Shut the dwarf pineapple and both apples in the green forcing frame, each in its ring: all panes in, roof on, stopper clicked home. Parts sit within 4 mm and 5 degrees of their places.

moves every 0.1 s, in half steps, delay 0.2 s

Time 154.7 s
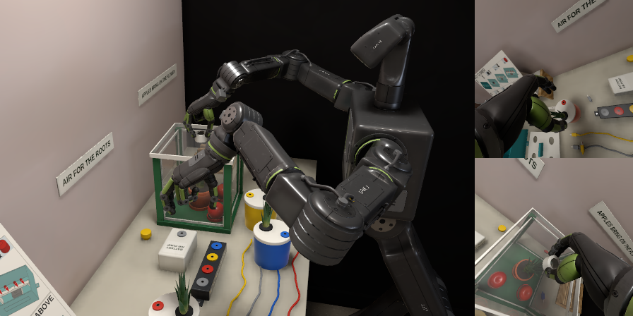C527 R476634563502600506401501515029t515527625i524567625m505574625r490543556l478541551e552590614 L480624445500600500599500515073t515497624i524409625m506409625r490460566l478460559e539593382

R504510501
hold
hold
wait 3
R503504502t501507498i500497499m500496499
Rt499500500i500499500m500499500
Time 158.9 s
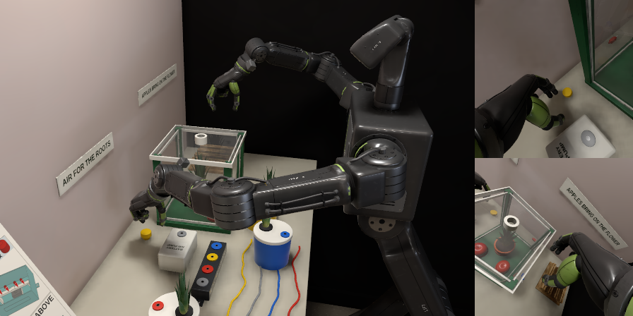C527 R494624600500600500400500502057t515511625i524582625m506583625r490540566l479539560e585596631 L442681512509599515591498458047t515484624i524422625m506422625r490460566l479461560e505616432

L486526524502500501500
L494514508502500501500
hold
hold
hold
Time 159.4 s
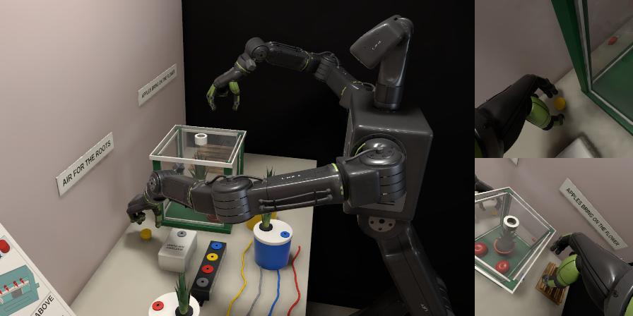C527 R494624600500600500400500502057t515511625i524582625m506583625r490540566l479539560e585595631 L437689521508598516590499457047t515484624i524422625m506422625r490460566l479461560e505623446

hold
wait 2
L501496498
R502496494 L499496497
hold
L502498497
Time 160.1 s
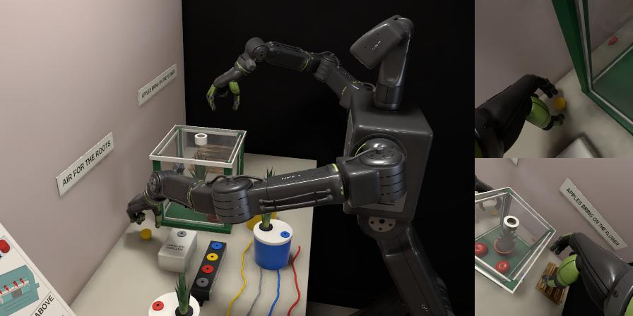C527 R494624600500600500400500502057t515511625i524582625m506583625r490540566l479539560e585595631 L437689521508598516591500458047t515484624i524422625m506422625r490460566l479461560e505623446

hold
hold
L489510502
L477522506
L482532505
L493534500
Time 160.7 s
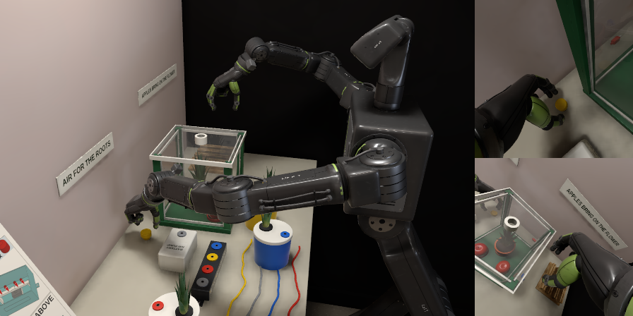C527 R494623599500600500400500502057t515511625i524582625m506583625r490540566l479539560e585595631 L435691521508598516591499458047t515484624i524422625m506422625r490460566l479461560e505623448

R502498497 L501532498
L502524497501498503500
L502512497
L504502498
hold
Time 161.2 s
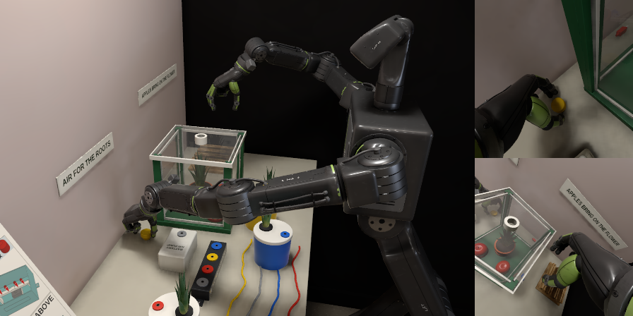C527 R494624599500600500400500502057t515511625i524582625m506583625r490540566l479539560e585595631 L433700522507598516591500458047t515484624i524422625m506422625r490460566l479461560e507629456

Lt500495500i500505500m500505500
hold
Li500505500m500505500
Lt500496500i500505500m500505500
Li500505500m500505500
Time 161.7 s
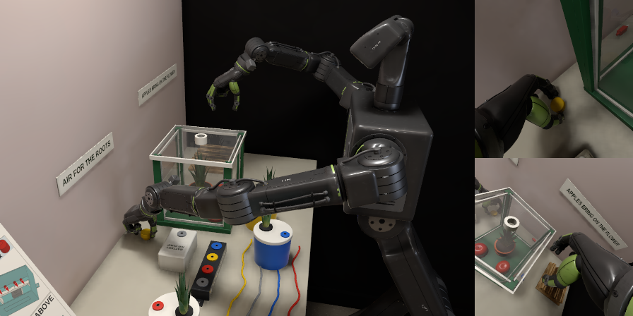C527 R494624599500600500400500502057t515511625i524582625m506583625r490540566l479539560e585595631 L433700522507598516591500458038t515480624i524427625m506426625r490460566l479461560e507630456

Lt500497500i500505500m500505500
Lt500496500i500505500m500505500
Li500505500m500505500
Lt500501500i500500499m500505500
Lm500502500
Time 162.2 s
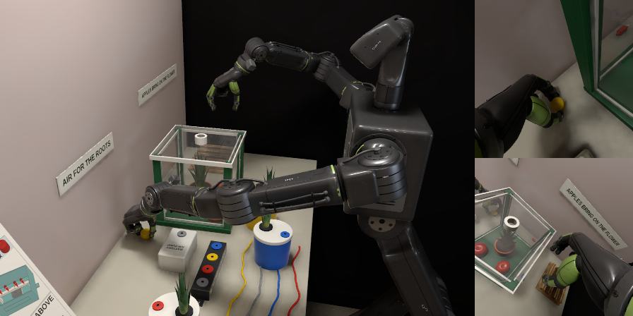C527 R494624599500600500400500502057t515511625i524582625m506583625r490540566l479539560e585595631 L433700522507598516591500458029t515477624i524433626m506434625r490460566l479461560e507630456

Lt501491498i499505499m500503499r500500499l500500499
Lt501481496i499509499m500505498r500500497l500500497
Lt501485497i499507499m500504498l501500497
Lt501485497i499508498m500505498r500500497
L502498497i499509497m500506497r500500497l501499497
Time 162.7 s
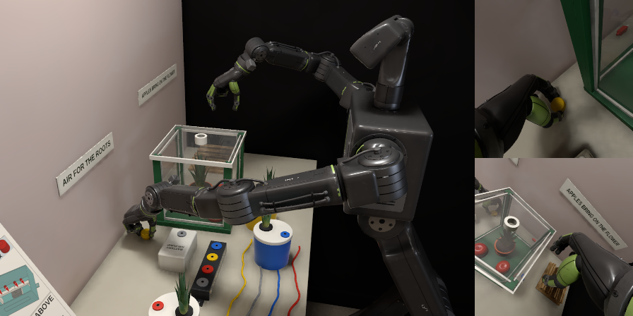C527 R494624599500600500400500502057t515511625i524582625m506583625r490540566l479539560e585595631 L433700522507598516591500458026t515475624i524434626m506436625r490460564l479461558e507630456

Lt501485496
Lr500500497
L504494498r500500497l500500498
L504478498
L502456497t502485497r500499497l500500498
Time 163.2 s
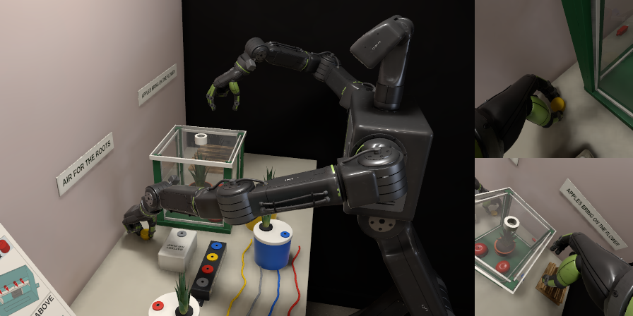C527 R494624599500600500400500502057t515511625i524582625m506583625r490540566l479539560e585595631 L433700522507598516591500458025t515475624i524434625m506436625r490460560l479460554e507630456

L503436495500502500500
L508424496500504500500
L514410493500508500500r499499499l500499499
L523402491501512498500
L527398492501514498500t503483496i498509498r500499499l500499499
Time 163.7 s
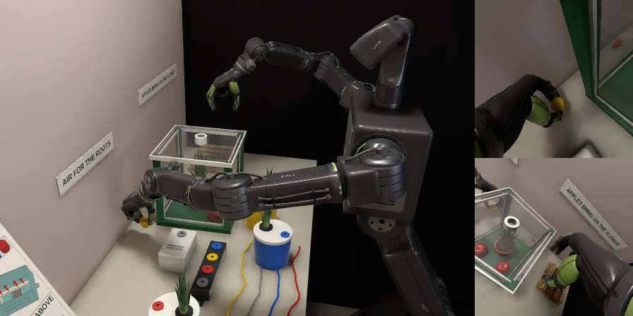C527 R494624599500600500400500502057t515511625i524582625m506583625r490540566l479539560e585595631 L434685522507599516590500456026t515476624i524434625m506436625r490459557l479460552e505623450

L529400493500514500500t503481495i498510497m499507497r500498499l500499499
L533400498500514500500t503479494i498511497m499508497
L537402503501514498500t503479494i498512497
L538402511501510498500
L539406517498508499500
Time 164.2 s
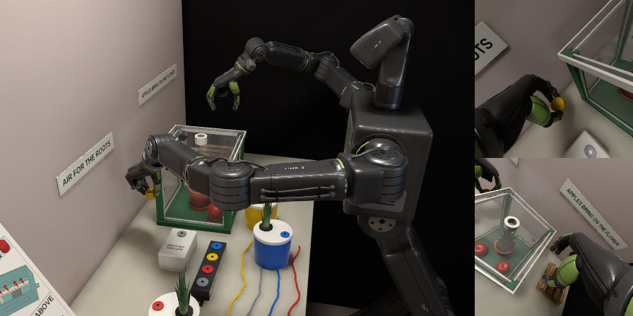C527 R494624599500600500400500502057t515511625i524582625m506583625r490540566l479539560e585595631 L441658521509598515584500445025t515475624i524434625m506436625r490457556l478458551e503609439

L544410524
L546414533501504498500
L548422546
L548434558500502500500
L549450571500504500500
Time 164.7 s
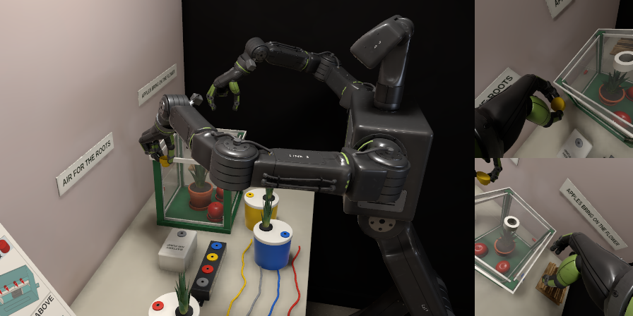C527 R494624599500600500400500502057t515511625i524582625m506583625r490540566l479539560e585595631 L452634528511598514580500441025t515475624i523434626m506436625r490457556l478458551e504596438

L548464580500504500500
L549478585500504500500
L546488586500504500500
L542498578502504501500
L537504568502504501500t502479494i499513496
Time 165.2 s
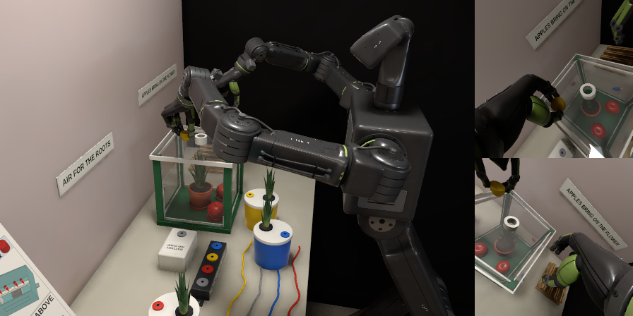C527 R494624599500600500400500502057t515511625i524582625m506583625r490540566l479539560e585595631 L465624550511598513578499438025t515475624i523434626m506436625r490457556l478458551e505589454

L528512548
L519514529
L510508514
hold
hold
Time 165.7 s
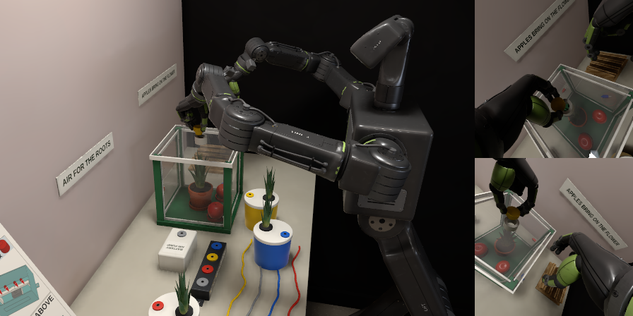C527 R494624599500600500400500502057t515511625i524582625m506583625r490540566l479539560e584595631 L473627564512598513577500436025t515475624i524434626m506436625r490457556l478458551e507589468

hold
hold
L504504501
L506510502
L506508502
hold
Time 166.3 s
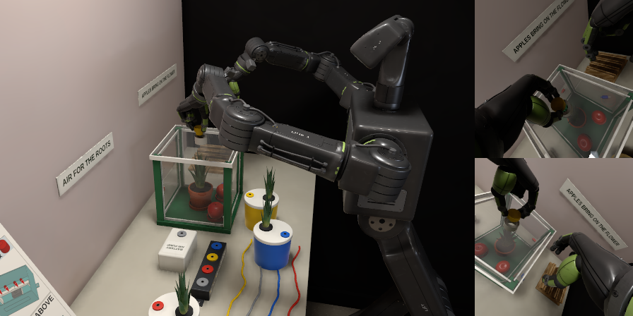C527 R494624599500600500400500502057t515511625i524582625m506583625r490540566l479539560e585595631 L473628565511598514577500436025t515475624i524434626m506436625r490457556l478458551e507589468

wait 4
L502500497
L502502497
L504504498
L504506498
L502510497
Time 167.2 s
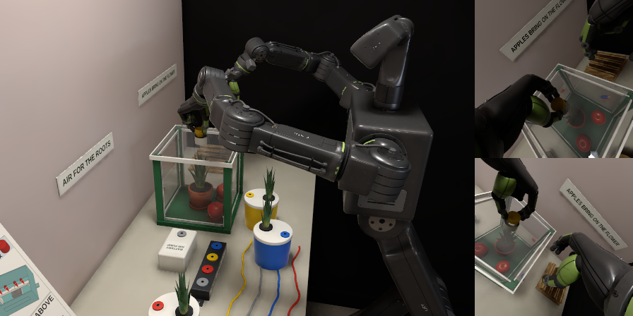C527 R494624599500600500400500502057t515511625i524582625m506583625r490540566l479539560e585595631 L473629566511598514577500436025t515475624i524434625m506436625r490457556l478458551e507590469

L502512497i498514496m500507498
hold
hold
L501510496
hold
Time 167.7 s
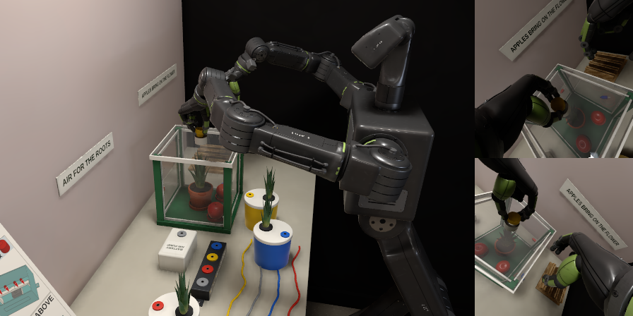C527 R494623599500600500400500502057t515511625i524582625m506583625r490540566l479539560e584595631 L474629566511598514577501436025t515475624i525434625m506436625r490457556l478458551e507590469

hold
L501500496
L503492495
L502492497
Lt503483495i497512496m500505498
Lt503486497i497511497m501504499
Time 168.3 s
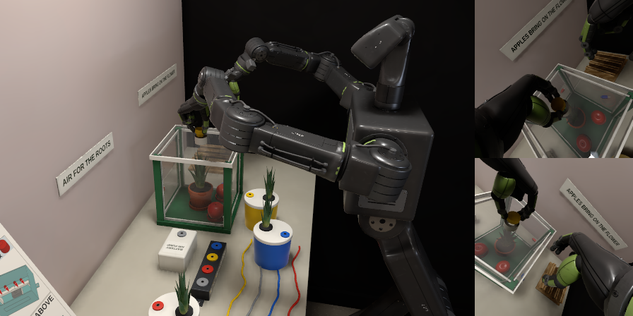C527 R494624599500600500400500502057t515511625i524582625m506583625r490540566l479539560e584595631 L474629566511598514577500436025t515475624i525434626m506436625r490457556l478458551e507590469

L505496496
hold
hold
hold
L502498497502500497500
